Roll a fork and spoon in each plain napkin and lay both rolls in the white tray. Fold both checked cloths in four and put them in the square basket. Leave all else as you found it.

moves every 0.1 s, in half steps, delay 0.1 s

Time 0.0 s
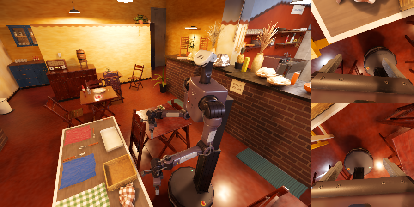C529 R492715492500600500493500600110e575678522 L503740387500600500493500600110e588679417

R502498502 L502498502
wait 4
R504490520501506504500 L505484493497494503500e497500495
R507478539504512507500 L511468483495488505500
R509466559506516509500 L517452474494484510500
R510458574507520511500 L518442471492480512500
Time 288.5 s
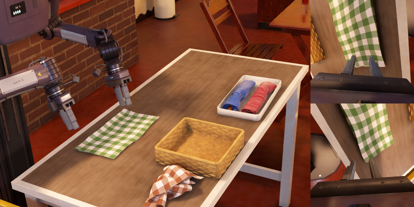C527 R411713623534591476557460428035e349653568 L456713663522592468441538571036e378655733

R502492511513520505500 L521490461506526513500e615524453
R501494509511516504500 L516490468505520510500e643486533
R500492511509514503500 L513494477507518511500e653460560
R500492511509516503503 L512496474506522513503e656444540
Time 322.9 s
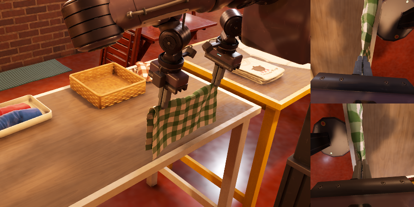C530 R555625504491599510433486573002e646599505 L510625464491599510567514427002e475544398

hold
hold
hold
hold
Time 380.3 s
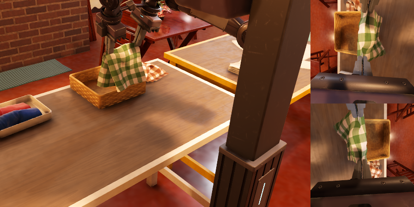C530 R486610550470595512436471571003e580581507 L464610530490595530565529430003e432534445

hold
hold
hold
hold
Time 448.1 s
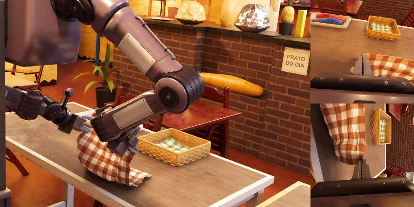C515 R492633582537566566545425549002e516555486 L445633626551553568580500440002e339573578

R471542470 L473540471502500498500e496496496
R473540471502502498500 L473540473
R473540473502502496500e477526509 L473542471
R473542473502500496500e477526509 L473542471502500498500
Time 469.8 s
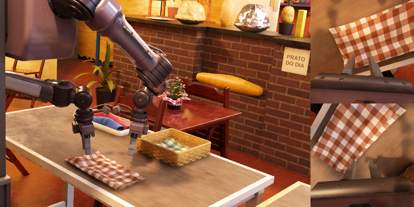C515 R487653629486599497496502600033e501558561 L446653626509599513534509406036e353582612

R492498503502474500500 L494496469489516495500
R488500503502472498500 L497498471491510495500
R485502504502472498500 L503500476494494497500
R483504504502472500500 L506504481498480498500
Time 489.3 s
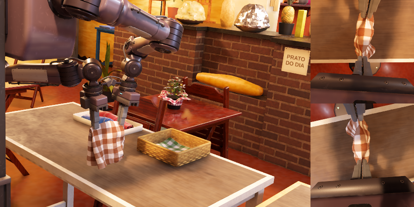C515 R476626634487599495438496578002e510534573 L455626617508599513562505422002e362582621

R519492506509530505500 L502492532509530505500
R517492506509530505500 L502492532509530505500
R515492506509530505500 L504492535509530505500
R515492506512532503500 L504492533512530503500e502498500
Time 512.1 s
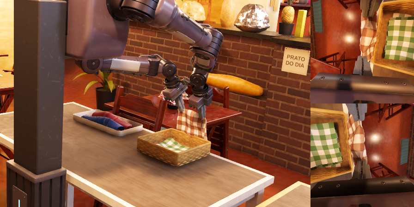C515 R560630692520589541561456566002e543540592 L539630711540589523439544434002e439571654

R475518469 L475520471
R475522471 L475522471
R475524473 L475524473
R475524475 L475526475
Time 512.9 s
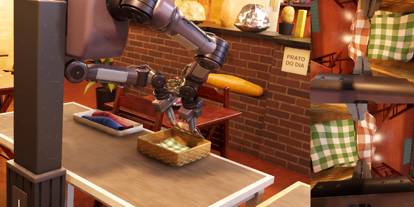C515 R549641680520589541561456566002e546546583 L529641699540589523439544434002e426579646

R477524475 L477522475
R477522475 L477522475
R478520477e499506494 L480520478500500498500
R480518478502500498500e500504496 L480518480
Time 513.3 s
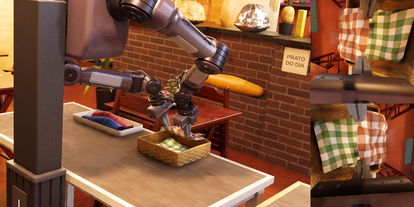C515 R544646675520589541561456566002e546549579 L524646694540589523439544434002e421581643

R480516478e499508492 L478518479
R480518478 L480518478502502498500
R480516480 L480518478
R480514480 L480514480
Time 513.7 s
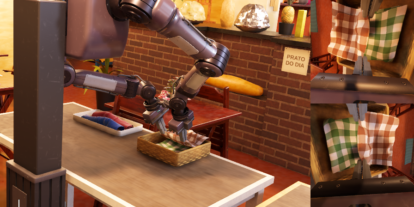C515 R540651670520588542561455565002e546550577 L520651690541588523439545435002e416583641

R480512480502500498500 L480512480
R482510480 L482510480502500500500
R482510480 L482508480
R484508480 L484506482502500498500
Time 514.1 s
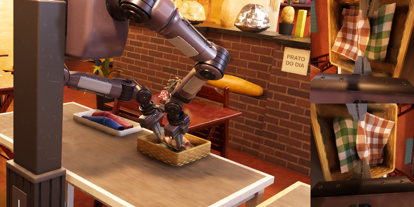C515 R536654666521588543560454565002e546552574 L516654685541588524439546435002e411583639

R484508480 L482508482
R482508482502500498500 L482508482
R482508482 L484508482
R486504484 L486506484
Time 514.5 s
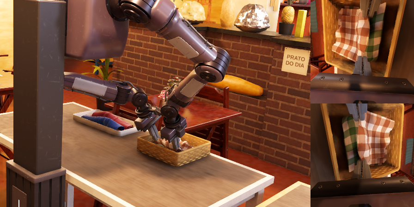C515 R533656662521588543560453565002e546553572 L512656682542588525440547435002e407584637

R491502491 L491504491
R495502495 L495502495
hold
hold
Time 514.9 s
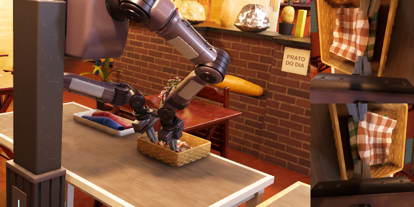C515 R531657660522587544560453565002e546554571 L511657679542588524440547435002e405584637

hold
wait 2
R502498500
R504500502 L500500500
hold
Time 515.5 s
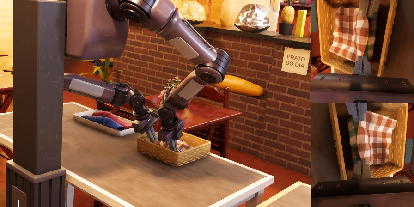C515 R531657660522587544560453565002e546554571 L510657679541588524440547435002e405584636

L500498498500500498500
L498498498
hold
hold
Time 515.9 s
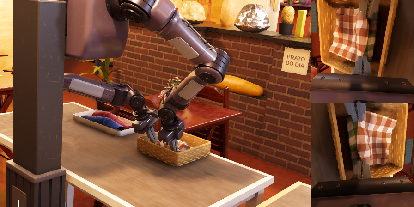C515 R531657661521587544560453565002e546554571 L511657679542587524440547435002e405584636

R498500496 L498500498502500500500
R496502496502500498500 L496502498
R495502495 L495502495502500498500
R495502495502500498500 L495502493
hold
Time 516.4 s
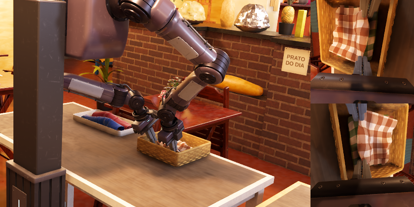C515 R531658660522587544560452564002e546554571 L510658679542587525440548436002e404584636

hold
L500500500
hold
hold
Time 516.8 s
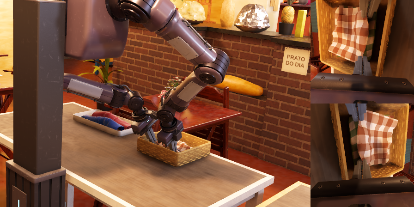C515 R531658660522587545559451564002e546554570 L510658679543587526441548436002e404584636

R498498500500500500514 L498498498500500498514
hold
hold
R500498498
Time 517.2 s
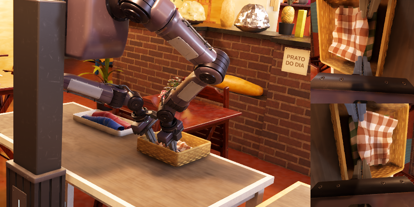C515 R530658660522587545559452564002e546554571 L510658679543586526441549436002e404584636

hold
hold
hold
hold
R496496496 L496496498
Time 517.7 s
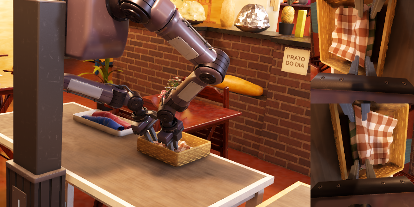C515 R531658660522587545559452564016e546554570 L510658679543586526441549436016e404584636

R495494493 L493492493
R491488491 L491488491e495500491
R491482489 L489484491e495500489
R493476487498500502500 L487476490498500504500e493500493
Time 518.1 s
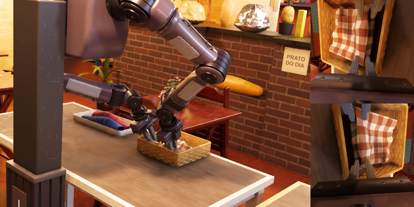C515 R529656658522587545559452564016e546554569 L509656678543586526441549436016e402584635

R496470485496500504500 L485470494495500505500
R496464485493500505500e515482494 L484464496493500505500
R498462486493500507500 L486462496493500507500
R497468490493500505500 L488468497495500505500
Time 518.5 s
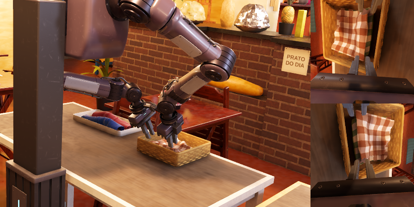C515 R529649656519589542561456566016e549551567 L506649677540589522439544434016e400584633

R497478490496500504500 L490478497496500504500
R497488494
hold
hold
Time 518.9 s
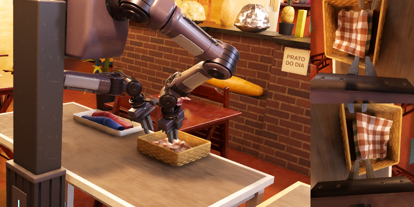C515 R528646654517590539562459567016e551549565 L504646676538590520438541433016e400584632

L498498500
hold
hold
R497488488498500500509 L488488497500500500509
R497476473498500502525 L475476493498500502526
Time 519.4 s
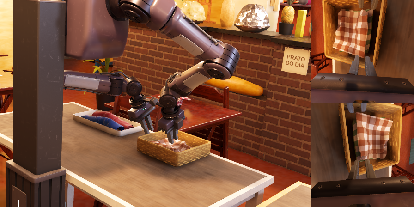C515 R529645654517590539562459567016e551549565 L504645676538590520438541433016e400584632

R496466461498500504500 L463466492498500504500
R496460451496500504540 L455460487496500504536
R496456449496500504534 L453456488496500504500
R496456447496500504533 L451458488496500504520
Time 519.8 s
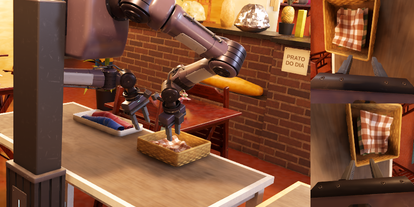C515 R528638645515592537563462568046e554546558 L496638674536592518437537432058e395584627

R499460441496500504500 L443462489495500505500
R498464433496500504515 L437464489496500504511
R497468425496500504500 L431466488498500504500
R497472425496500504500 L429472488498500504500
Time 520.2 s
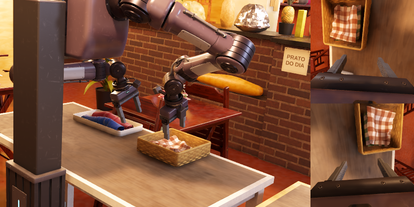C515 R528630633513593534564466569083e557541547 L485630673533593515436534431083e391582616

R498482451e506476464 L453484490
hold
R500500498500500500511 L496498504500500500511e505504509
R499492472498500502500 L470490500498500502500
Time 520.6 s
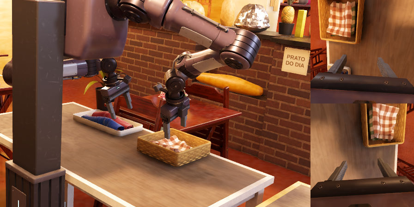C515 R527626622511594533564468570083e559536539 L475626670532594514436532431083e390580606

R497478437 L440478493
R494480445498500502500 L449482486498500502500
R495492473 L477492489e519502494
R500500498500500500500 Le507512527
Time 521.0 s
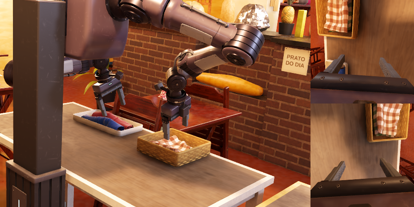C515 R527623613510594531565470570094e558532530 L466623669531594513435531430094e393577596

R501502508 Le502512530
Le503510527
Le499510528
Le496510532
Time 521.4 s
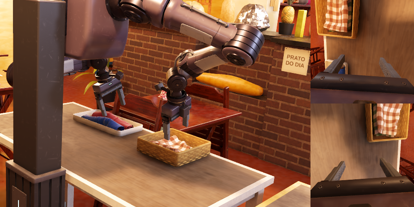C515 R528623614510594531565470570094e558532530 L467623670530594512435530430094e394580602

Le496510536
R498498498 Le491508541
Le484508547
Le478504554
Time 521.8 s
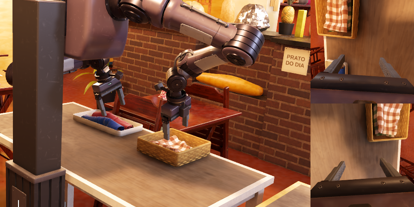C515 R527623613510594531565470570094e558532530 L466623670531594513435530430094e391581610

Le471500559
L498500498e464494566
Le459490572
Le459484574
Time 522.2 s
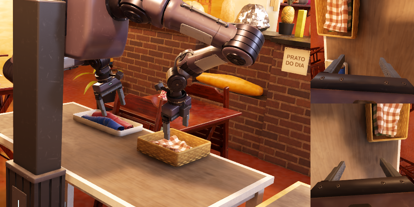C515 R527623614510594531565470570094e558532530 L467623670530594513435530430094e384581623

Le463478576
Le467474579
Le469470577
Le475464576
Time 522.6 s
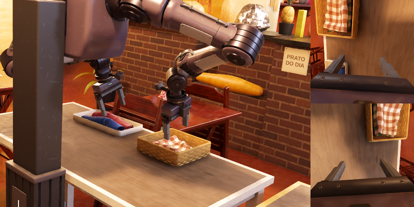C515 R527623614510594531565470570094e558532530 L467623670530594513435530430094e375576640

Le479460576
Le485458573
R498498496500500500511 L496498498500500500511e488458567
R498490470 L470490495498500500500e472452547
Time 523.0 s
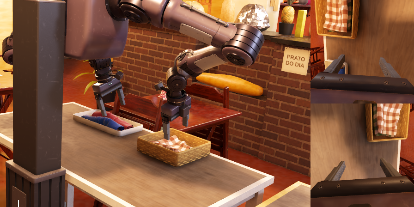C515 R527623614510594531565470570094e558532530 L467623670530594513435530430094e370568656

R498478435498500502516 L439478491498500502516
R496476431 L435476486498500502500
R496482447498500502500 L451482488498500502500
R499490472 L474490495
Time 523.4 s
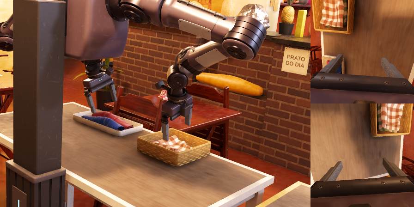C515 R527619602509595530565471570110e556527519 L456619668529595511435528430110e360556663

L494498501
hold
hold
hold
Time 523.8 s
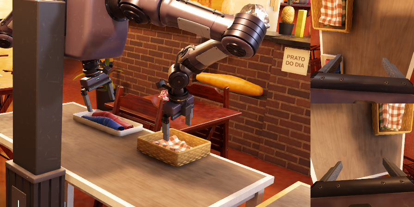C515 R528619601508595529565472571110e555525516 L454619668529595511435528429110e358553663

L495498495
hold
hold
hold
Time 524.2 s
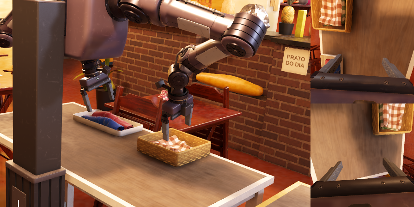C515 R527619600509595530565472571110e555525516 L454619668529595511435528429110e358553663

hold
hold
hold
hold
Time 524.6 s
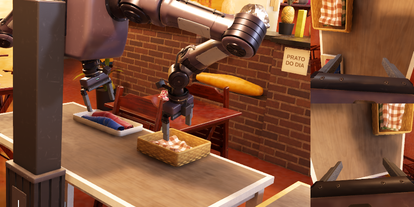C515 R527619600509595529565472571110e555525516 L454619668529595511435528429110e358553663

hold
hold
hold
hold
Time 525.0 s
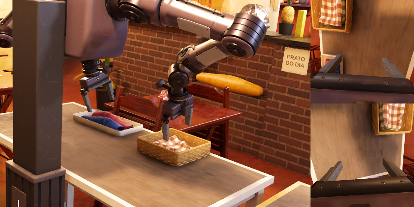C515 R527619600509595530565472571110e555525516 L454619668529595511435528429110e358553663

hold
hold
hold
hold
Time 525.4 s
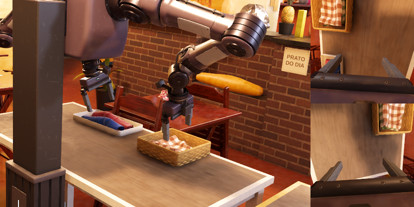C515 R527619600509595529565472571110e555525516 L454619668529595511435528429110e358553663

done
